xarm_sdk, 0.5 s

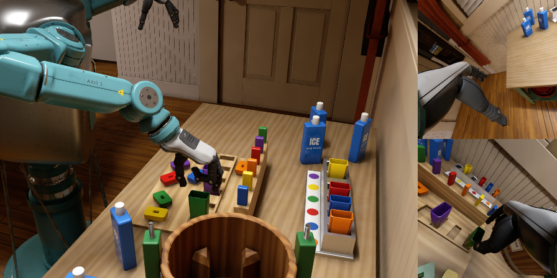R 362 -500 124, 5 9 -99, 86 -52 0, 36, tips 16 11 125, 16 81 126, 7 43 74. L 398 173 303, 0 0 -100, -100 0 0, 96, tips 15 12 123, 21 -106 124, 4 -106 125. Base. Camera 184 -1203 628, 24 84 -48, 96 -27 0
right.set_servo_cartesian([361.7, -500.1, 123.6, 180.0, -5.8, 59.0])
right.set_gripper_position(322)
right.move_thumb(15.6, 11.1, 124.6)
right.move_index(15.6, 81.5, 125.6)
right.move_middle(6.5, 43.4, 74.3)
left.set_servo_cartesian([398.1, 173.1, 303.4, -180.0, 0.0, -90.0])
left.set_gripper_position(850)
left.move_thumb(15.2, 12.0, 123.1)
left.move_index(21.2, -105.7, 124.2)
left.move_middle(4.1, -106.2, 125.3)
base.move(0.0, 0.0, 0.0)

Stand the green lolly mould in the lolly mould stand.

right.set_servo_cartesian([362.6, -500.0, 83.5, 180.0, -5.9, 59.0])
right.set_gripper_position(320)
right.move_thumb(15.7, 11.1, 124.6)
right.move_index(15.6, 81.4, 125.6)
right.move_middle(6.5, 43.5, 73.7)
left.set_servo_cartesian([398.1, 172.8, 303.7, -180.0, 0.0, -90.0])
